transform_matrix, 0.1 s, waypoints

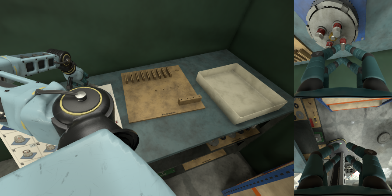R 433 -258 274, 0 0 -100, -30 -96 0, 15, tips 19 -16 131, 19 15 131, -19 16 131, -19 -16 131. L 85 738 124, 19 33 -93, -86 51 1, 7, tips 19 11 130, 19 -12 131, -19 -6 128, -19 5 128. Base. Head 58 49. Camera 92 68 640, 34 56 -75, 85 -52 0
right matrix: 0.955 -0.297 0.003 0.433 -0.297 -0.955 -0.002 -0.258 0.003 0.002 -1.000 0.274; gripper: 0.015; thumb: 0.019 -0.016 0.131; index: 0.019 0.015 0.131; middle: -0.019 0.016 0.131; ring: -0.019 -0.016 0.131
left matrix: -0.477 -0.859 0.186 0.085 -0.795 0.512 0.325 0.738 -0.375 0.007 -0.927 0.124; gripper: 0.007; thumb: 0.019 0.011 0.130; index: 0.019 -0.012 0.131; middle: -0.019 -0.006 0.128; ring: -0.019 0.005 0.128
base: 0.000 0.000 0.000
head: 1.020 0.850

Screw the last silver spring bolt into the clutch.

right matrix: 0.955 -0.295 0.001 0.434 -0.295 -0.955 0.004 -0.258 0.000 -0.004 -1.000 0.274; thumb: 0.019 -0.016 0.130; ring: -0.019 -0.015 0.130
left matrix: -0.918 -0.080 0.388 0.093 -0.071 0.997 0.039 0.728 -0.390 0.008 -0.921 0.124; gripper: 0.000; thumb: 0.019 -0.006 0.121; index: 0.019 0.016 0.115; middle: -0.019 0.012 0.117; ring: -0.019 -0.013 0.117
base: 0.000 0.000 0.001
head: 1.019 0.850
